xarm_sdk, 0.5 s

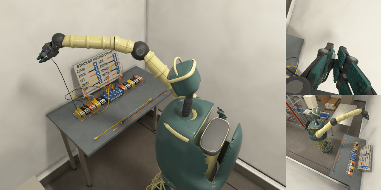R 1012 180 1524, 71 22 -67, 70 -10 71, 12. Base. Camera -202 829 2212, 42 -65 -63, -83 -55 1
arm.set_servo_cartesian([1012.3, 180.5, 1524.1, 133.1, -13.0, 95.2])
arm.set_gripper_position(93)
base.move(0.0, 0.0, 0.0)

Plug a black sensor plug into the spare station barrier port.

arm.set_servo_cartesian([991.2, 179.4, 1522.7, 132.4, -7.9, 99.6])
arm.set_gripper_position(0)
